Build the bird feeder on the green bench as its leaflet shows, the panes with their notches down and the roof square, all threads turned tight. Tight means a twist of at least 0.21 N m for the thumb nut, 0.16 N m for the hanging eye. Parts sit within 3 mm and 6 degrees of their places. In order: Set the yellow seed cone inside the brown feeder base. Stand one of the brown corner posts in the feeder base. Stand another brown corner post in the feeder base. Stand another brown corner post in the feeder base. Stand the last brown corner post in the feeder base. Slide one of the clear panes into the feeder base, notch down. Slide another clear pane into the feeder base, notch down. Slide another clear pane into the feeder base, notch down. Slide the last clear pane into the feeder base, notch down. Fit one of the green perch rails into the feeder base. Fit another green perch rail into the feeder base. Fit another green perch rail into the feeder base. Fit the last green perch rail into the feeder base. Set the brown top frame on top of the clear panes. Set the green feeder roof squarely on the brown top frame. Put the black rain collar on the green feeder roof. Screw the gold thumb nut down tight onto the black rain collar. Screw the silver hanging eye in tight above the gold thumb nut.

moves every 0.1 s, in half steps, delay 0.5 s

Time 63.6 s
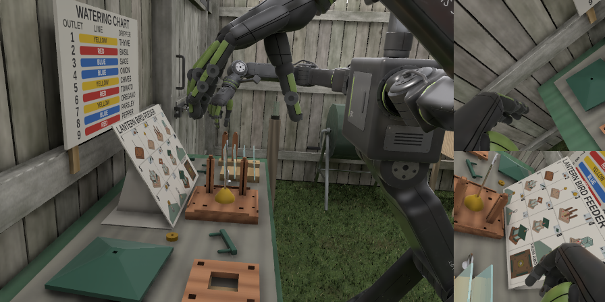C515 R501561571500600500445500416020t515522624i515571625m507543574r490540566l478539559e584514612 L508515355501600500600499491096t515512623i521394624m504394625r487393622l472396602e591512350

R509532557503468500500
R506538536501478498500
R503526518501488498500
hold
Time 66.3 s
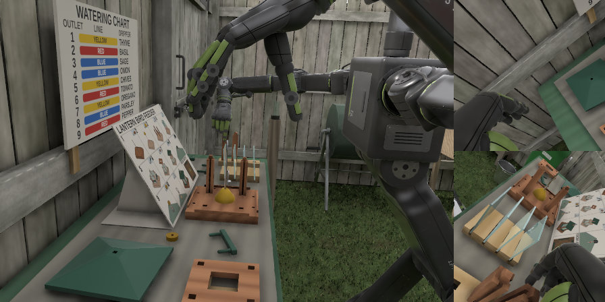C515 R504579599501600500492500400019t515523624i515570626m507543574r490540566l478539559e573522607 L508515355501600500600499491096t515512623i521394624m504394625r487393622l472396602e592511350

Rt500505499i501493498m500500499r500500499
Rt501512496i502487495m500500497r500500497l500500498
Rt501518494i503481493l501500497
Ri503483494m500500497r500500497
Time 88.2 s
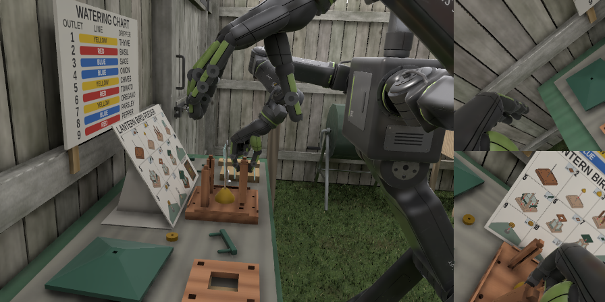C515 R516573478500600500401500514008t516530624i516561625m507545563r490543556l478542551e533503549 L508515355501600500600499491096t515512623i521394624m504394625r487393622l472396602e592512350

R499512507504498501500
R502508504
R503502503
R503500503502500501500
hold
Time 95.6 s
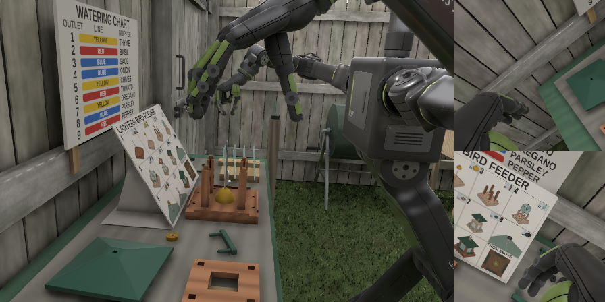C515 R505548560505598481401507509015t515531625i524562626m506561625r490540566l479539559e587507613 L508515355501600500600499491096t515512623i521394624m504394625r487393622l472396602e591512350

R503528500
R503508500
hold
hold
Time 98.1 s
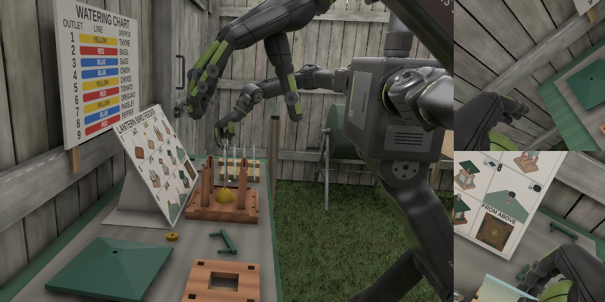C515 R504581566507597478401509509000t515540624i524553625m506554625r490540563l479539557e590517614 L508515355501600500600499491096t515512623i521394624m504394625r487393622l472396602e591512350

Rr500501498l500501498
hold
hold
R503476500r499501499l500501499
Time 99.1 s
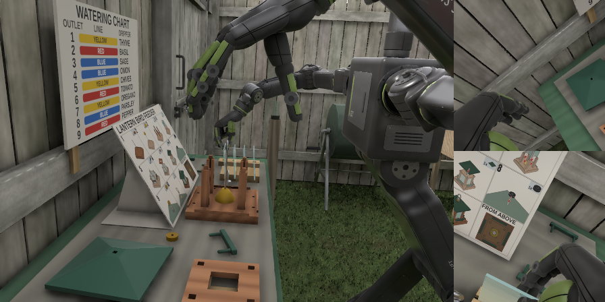C515 R504578566507597478401509509000t515540624i524554625m507554625r490541557l478541552e591515614 L508515355501600500600499491096t515512623i521394624m504394625r487393622l472396602e592511350

R498404480500500503500
R494418454
R489434429500498503500e449468480
R486460410500498503500e441466474
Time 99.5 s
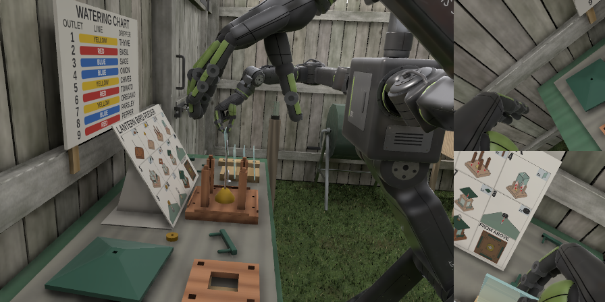C515 R504562566507597478401509509000t515540624i524554625m507554625r490542556l478542551e592512615 L508515355500600500600500491096t515512623i521394624m504394625r487393622l472396602e591512350

R486482405500500503500e436468467
R487496400500500503500
R485496399499500504500
R487498400499500504500
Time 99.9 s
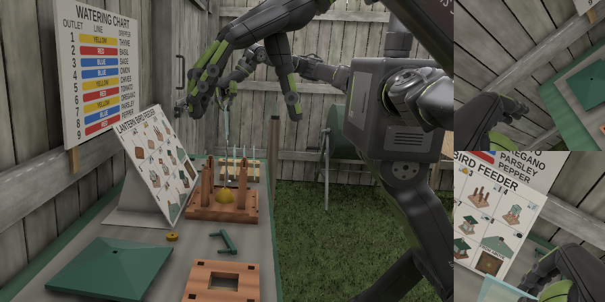C515 R503541559505597478401507509000t515540624i524554625m507554625r490542556l478542551e585505612 L508515355500600500600500491096t515512623i521394624m504394625r487393622l472396602e591512350

R487496400
R487498400500500503500e432478438
R487500400499500504500e436476430
R486506402500500506500
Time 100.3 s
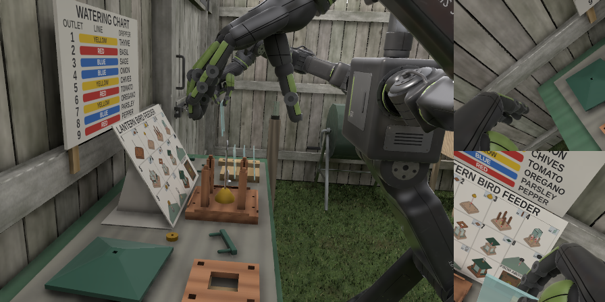C515 R500537541504598479401505509000t515540624i524554625m507554625r490542556l478542551e574500606 L508516355501600500600499491096t515512623i521394624m504394625r487393622l472396602e591512350

R488514409
R493530434500500503500
R497538463
R500524487
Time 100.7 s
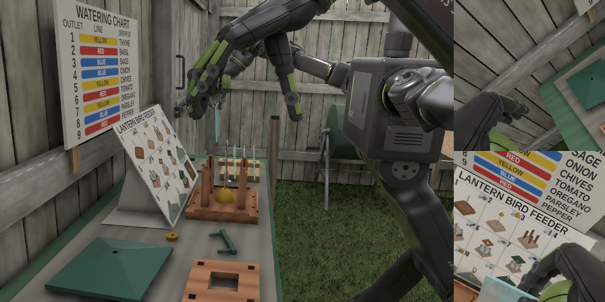C515 R496537516501598480400503509000t515540624i524554625m507554625r490542556l478542551e555495590 L508515355501600500600499491096t515512623i521394624m504394625r487393622l472396602e591512350

hold
hold
R502498501499500502500
R502498501
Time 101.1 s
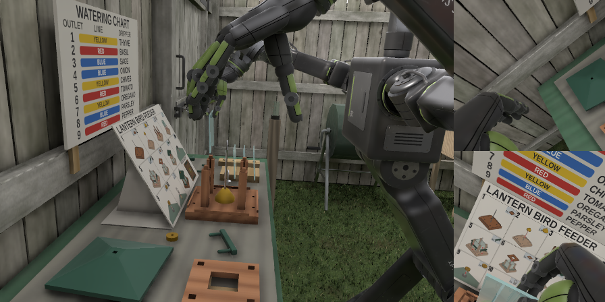C515 R493542498498598481400500509000t515540624i524554625m507554625r490542556l478542551e546496579 L508516355501600500600499491096t515512623i521394624m504394625r487393622l472396602e591512350

hold
hold
hold
hold
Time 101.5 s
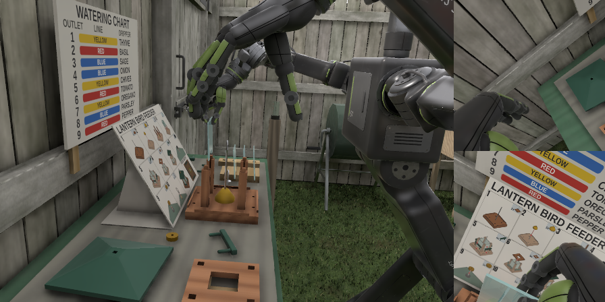C515 R492544497498598480400500509000t515540624i524554625m507554625r490542556l478542551e545496578 L508515355500600500600500491096t515512623i521394624m504394625r487393622l472396602e591512350

R505496504
hold
hold
R502498501
hold
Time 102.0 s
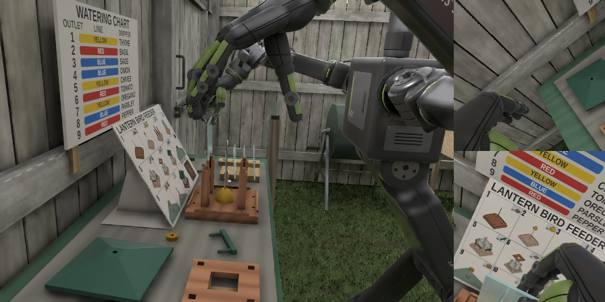C515 R492544497498598480400499509000t515540624i524554625m507554625r490542556l478542551e545497578 L508515355501600500600499491096t515512623i521394624m504394625r487393622l472396602e591512350

R502504501499500502500
R500512503496500505500
R500520503496500505500
R503524503e499508502
R503518503499502502500
hold
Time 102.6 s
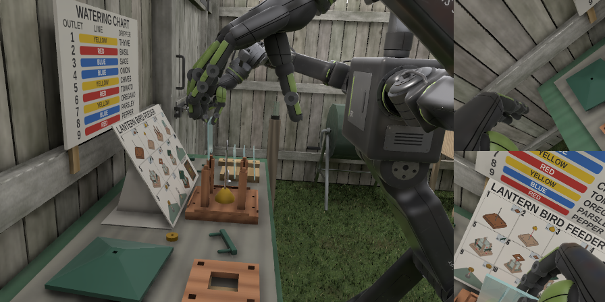C515 R492544497498598480400499509000t515540624i524554625m507554625r490542556l478542551e545497578 L508515355501600500600499491096t515512623i521394624m504394625r487393622l472396602e591512350

hold
hold
R504500501
hold
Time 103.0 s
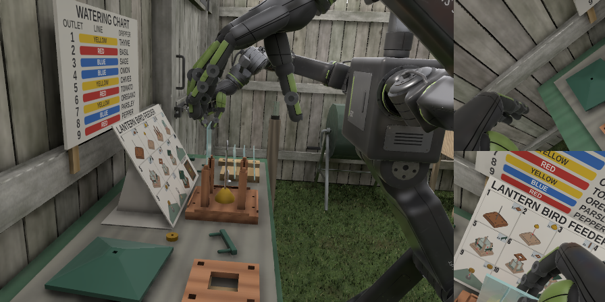C515 R492548497495597478400497509000t515540624i524554625m507554625r490542556l478542551e545499579 L508515355501600500600499491096t515512623i521394624m504394625r487393622l472396602e591512350

R503504500
R502508501
hold
hold
hold
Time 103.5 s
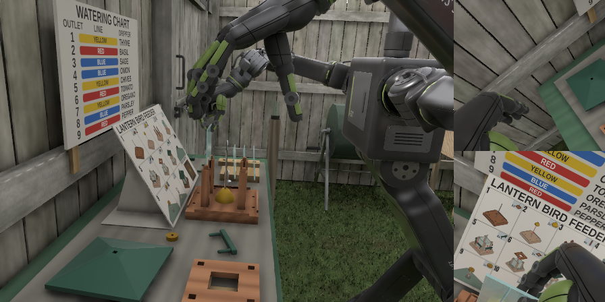C515 R492550497495597478401497510000t515540624i524554625m507554625r490542556l478542551e545499579 L508515355501600500600499491096t515512623i521394624m504394625r487393622l472396602e591512350

R503522503
R503546503
R503558503
R503558500
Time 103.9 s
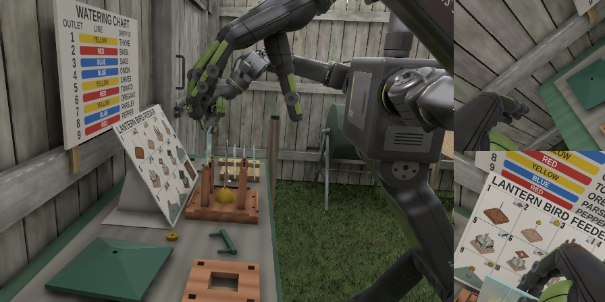C515 R492551497495597478401497510000t515540624i524554625m507554625r490542556l478542551e545500579 L508515355501600500600499491096t515512623i521394624m504394625r487393622l472396602e591512350

R503558500e492530494
R503558503e494528495
R503552503e495528496
R503544503e497526497
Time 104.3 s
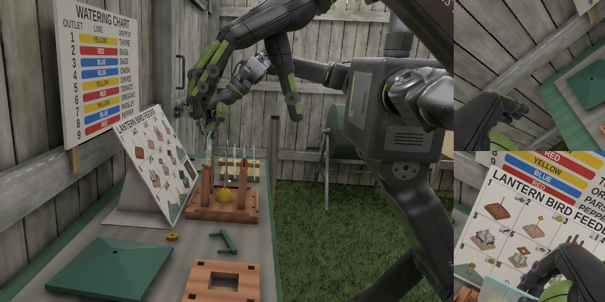C515 R492558497495597478401497510000t515540624i524554625m507554625r490542556l478542551e544505579 L508515355501600500600499491096t515512623i521394624m504394625r487393622l472396602e591512350

R503534503
R502522501t502514495i499493498m499493497
R502510501t501505498i500498499m500497499
Rt500499500i500501500m500501500
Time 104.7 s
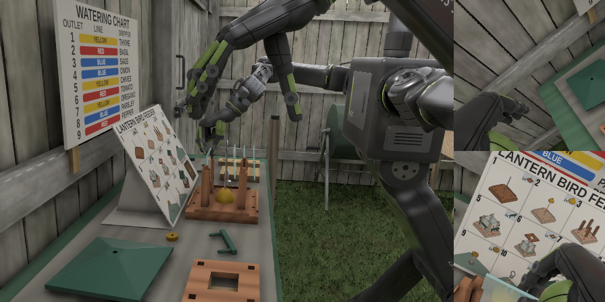C515 R492571497495597478401497510000t515540624i524554625m507554625r490542556l478542551e543511579 L508515355501600500600499491096t515512623i521394624m504394625r487393622l472396602e592511350

Rt500497500i500503500m500503500
Rt500496500i500505500m500505500
Rt500494500i499506500m500506500r500500503l501498502
Rt500496500m500504500r500499504l501498503
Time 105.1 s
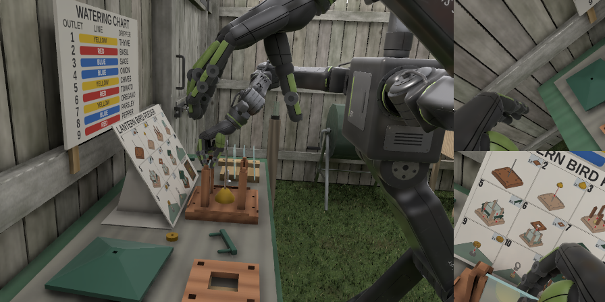C515 R492578497494597478401497510000t515540624i524554626m507554625r490542556l478542551e543515578 L508515355501600500600499491096t515512623i521394624m504394625r487393622l472396602e591512350

Ri500502500r500498507l500498505
Rr500499505l500499504
Rr500499505
Rr500500502l501500502
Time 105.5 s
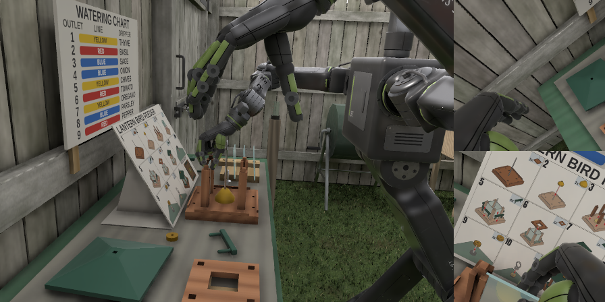C515 R492578497495597478401497510005t515537624i524557626m507557625r490542556l478542551e542515578 L508515355501600500600499491096t515512623i521394624m504394625r487393622l472396602e591512350

R500498503r500500502
Rl500500502
hold
Rl500500501
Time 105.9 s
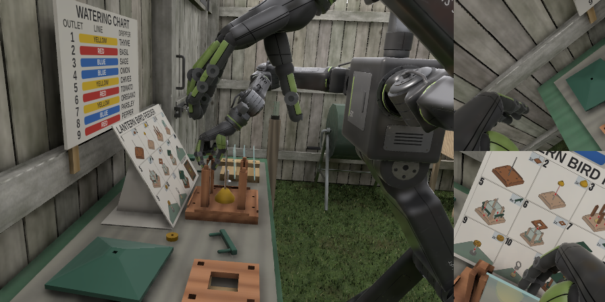C515 R492578497495597478401497510013t515533624i524561626m507561625r490540563l478539556e543515578 L508515355501600500600499491096t515512623i521394624m504394625r487393622l472396602e591512350

hold
hold
R502472501
R503446505t500499500i500501500m500501500
R507430519e515458523
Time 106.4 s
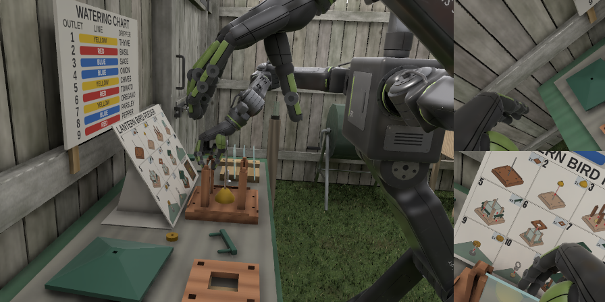C515 R492578497495597478401497510013t515533624i524561626m507561625r490540566l478539559e543515578 L508515355501600500600499491096t515512623i521394624m504394625r487393622l472396602e591512350

R515430538498500499500e527454536
R522448568497498497500
R528476591498498496500
R532490602498500496500
R532496602497500495500
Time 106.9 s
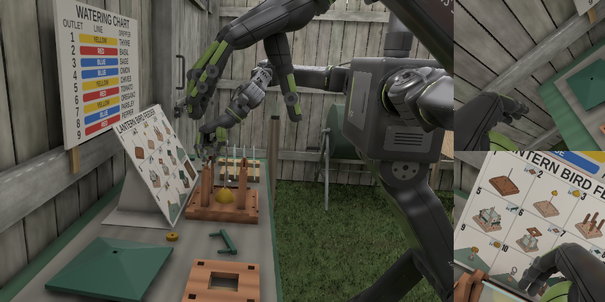C515 R492569499495597478401497510014t515532624i524562626m507562625r490540566l479539559e544510580 L508516355501600500600499491096t515512623i521394624m504394625r487393622l472396602e592511350

R532498599497500495500e584500565
R532500602498500496500 Le503496500
R532498602498500496500
R532498602498500496500
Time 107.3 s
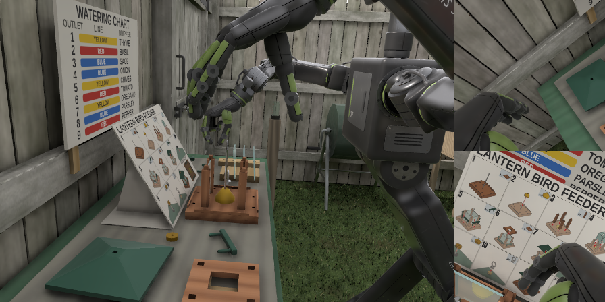C515 R498562516497597476400499510015t515532624i524562626m507562625r490540566l479539559e557507596 L508515355500600500600500491096t515512623i521394624m504394625r487393622l472396602e591512350

R530500601498500496500
R530504601498498496500
R530520595500500494500
R527538586498500496500
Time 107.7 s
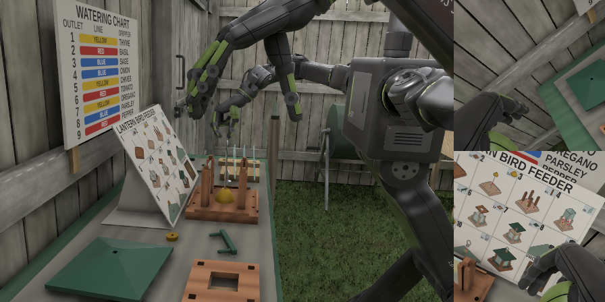C515 R504562535500597474400502510015t515532624i524562626m507562625r490540566l479539559e572507606 L508515355501600500600499491096t515512623i521394624m504394625r487393622l472396602e591512350

R518548557498500496500
R508548528
R502530507
R502510501
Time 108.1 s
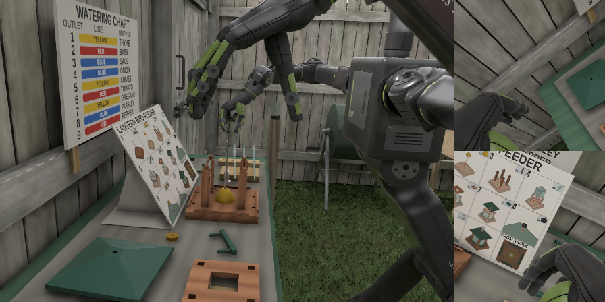C515 R511564559504596472401506509015t515532624i524562626m507562625r490540566l479539559e597512616 L508515355501600500600499491096t515512623i521394624m504394625r487393622l472396602e591512350

hold
hold
hold
hold
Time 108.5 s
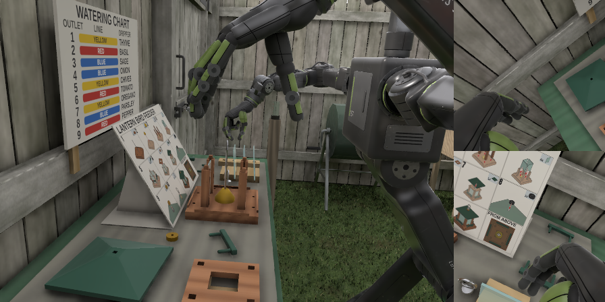C515 R514573567506596471401509509015t515532624i524562626m507562625r490540566l479539559e602515617 L508515355501600500600499491096t515512623i521394624m504394625r487393622l472396602e591512350

R501498498
hold
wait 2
R500518500
R499536502500498497500
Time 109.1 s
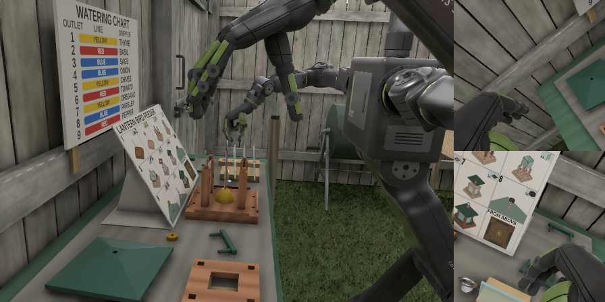C515 R514573567505596471401508509015t515532624i524562626m507562625r490540566l479539559e602515617 L508515355501600500600499491096t515512623i521394624m504394625r487393622l472396602e591512350

R500538500
R500530500500500500500
R502518501
hold
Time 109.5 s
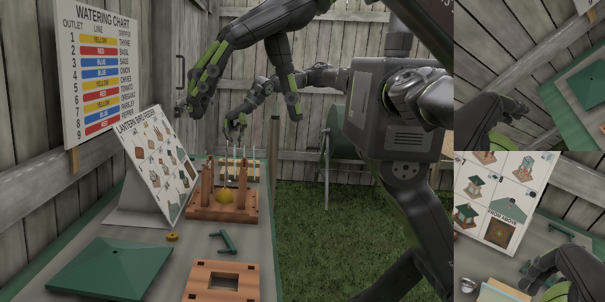C515 R513575567505596472401508509015t515532624i524562626m507562625r490540566l479539559e601515616 L508515355501600500600499491096t515512623i521394624m504394625r487393622l472396602e591512350

hold
Rt500505500i500494500m500495500
hold
Ri500494500m500495500
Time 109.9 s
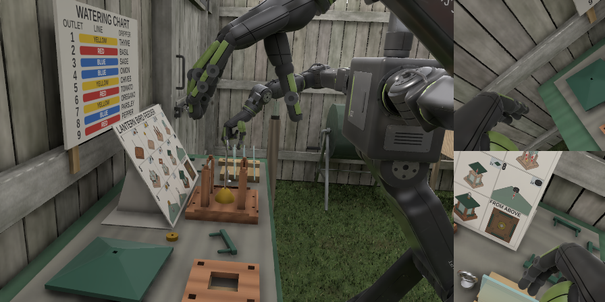C515 R513581566507596472401510508015t515532624i524562626m507562625r490540566l479539559e599516616 L508515355501600500600499491096t515512623i521394624m504394625r487393622l472396602e591512350

Rt500504500i500494500m500495500
Rt500504500i500494499m500495500
Rt500504500m500495500
Rt501507497i499496498m499498498r500500499
Rt502515494i498493497m499496496r500500497l501501498
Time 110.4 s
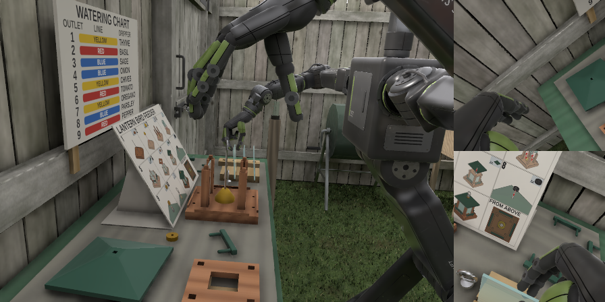C515 R513581567507596472401509508007t515536624i524558626m507558625r490540566l479539559e599516616 L508515355501600500600499491096t515512623i521394624m504394625r487393622l472396602e591512350

Rt502520491i497490496m499493495
Rm499492496r500500497l501500497
Rt502518493i497489496r500500497l500500498
Rr500500497l500500498
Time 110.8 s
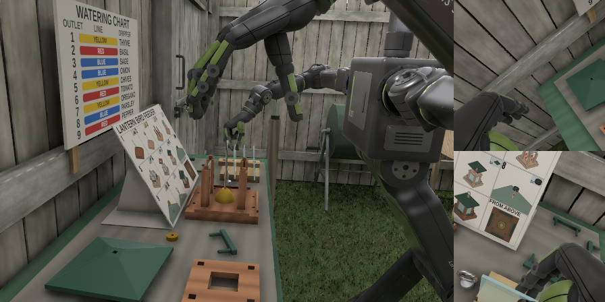C515 R513581567507596472401509508001t515537625i525553626m507553626r490540566l479539559e599516616 L508515355501600500600499491096t515512623i521394624m504394625r487393622l472396602e591512350

Rr500500497l500500498
hold
Rr500501497l500501498
hold
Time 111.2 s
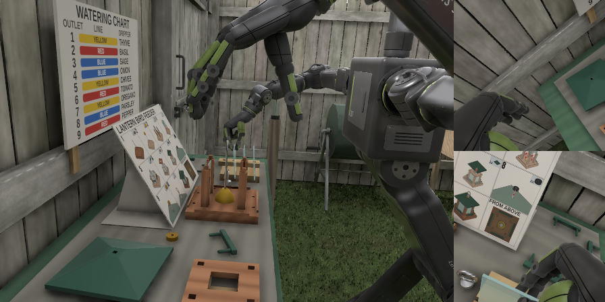C515 R513581567507596472401509509000t515540624i524553626m506553624r490540563l479539557e599516616 L508515355501600500600499491096t515512623i521394624m504394625r487393622l472396602e591512350

Rr500501498l500501498
hold
Rm500493497r500501499l500501498
R503496500
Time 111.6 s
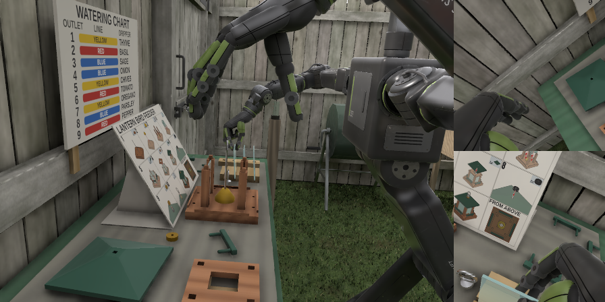C515 R513581567507596472401509509000t515539624i525552626m506553624r490540559l479540554e599516616 L508515355501600500600499491096t515512623i521394624m504394625r487393622l472396602e591512350

R503478500
R502454501r499501499
R502430501
R502414501
R502404501
R503398500e503478497
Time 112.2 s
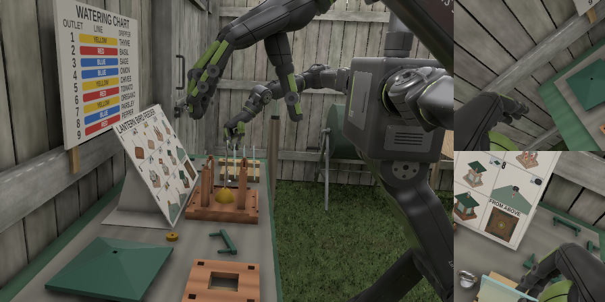C515 R513581566507596472401510509000t515539624i525552626m506553625r490542557l478542551e600516616 L508515355501600500600499491096t515512623i521394624m504394625r487393622l472396602e591512350

R502398491499500502500
R502402478
R506418453502500501500
R506436427500498503500
